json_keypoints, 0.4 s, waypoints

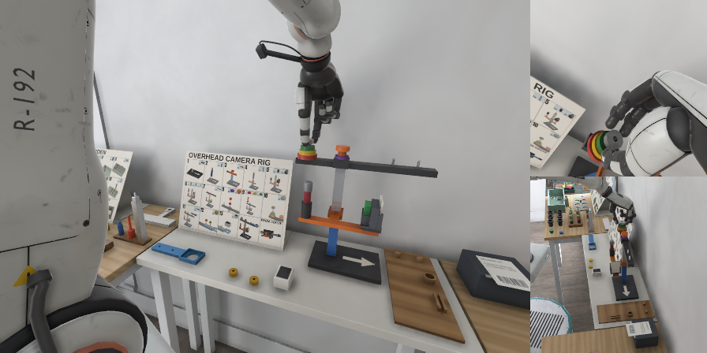R 657 127 380, 1 1 -100, 95 32 1, 30, tips 22 38 176, 37 90 178, 7 90 177, -14 59 88, -31 57 80. Camera 74 -211 481, 72 62 -31, 65 -76 1
{"arm": {"points": [655.6, 126.5, 500.0, 633.2, 119.2, 379.7, 680.8, 135.2, 380.3], "thumb": [21.8, 38.4, 176.2], "index": [37.2, 89.5, 178.3], "middle": [6.8, 90.4, 177.4], "ring": [-14.2, 59.1, 88.2], "little": [-30.6, 57.4, 79.9]}}

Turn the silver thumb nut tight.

{"arm": {"points": [655.7, 126.2, 500.2, 645.8, 123.2, 380.0, 668.3, 130.7, 380.3], "thumb": [16.0, 56.5, 173.7], "index": [37.5, 73.6, 176.2], "middle": [14.9, 83.6, 175.3], "ring": [-14.2, 59.1, 88.3], "little": [-30.4, 57.5, 79.4]}}
